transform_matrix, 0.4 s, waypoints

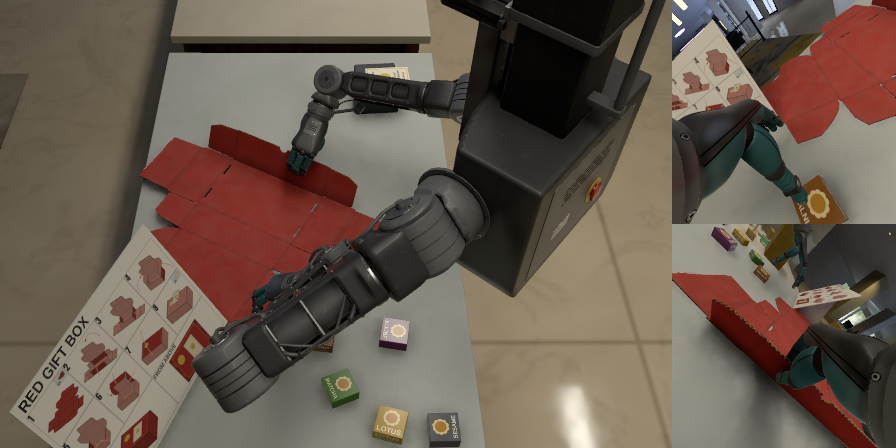R 574 -75 50, 13 23 -96, -36 92 17, 0, tips 15 43 124, 17 55 121, 3 54 120, -12 55 120. L 316 256 83, 0 0 -100, -89 -45 0, 96, tips 15 12 123, 21 -106 124, 4 -106 125, -12 -107 122. Base. Camera -321 872 1416, 41 -49 -77, -76 -65 1
right matrix: -0.923 -0.361 0.131 0.574 -0.326 0.917 0.231 -0.075 -0.204 0.171 -0.964 0.050; gripper: 0.000; thumb: 0.015 0.043 0.124; index: 0.017 0.055 0.121; middle: 0.003 0.054 0.120; ring: -0.012 0.055 0.120
left matrix: 0.447 -0.894 -0.001 0.316 -0.894 -0.447 0.002 0.256 -0.002 0.000 -1.000 0.083; gripper: 0.096; thumb: 0.015 0.012 0.123; index: 0.021 -0.106 0.124; middle: 0.004 -0.106 0.125; ring: -0.012 -0.107 0.122
base: 0.000 0.000 0.000

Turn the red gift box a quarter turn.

right matrix: -0.916 -0.380 0.127 0.578 -0.343 0.908 0.242 -0.070 -0.207 0.178 -0.962 0.050; thumb: 0.016 0.070 0.111; index: 0.020 0.040 0.114; middle: 0.005 0.045 0.114
left matrix: 0.447 -0.894 -0.001 0.317 -0.894 -0.447 0.001 0.256 -0.002 0.000 -1.000 0.084; index: 0.021 -0.105 0.125
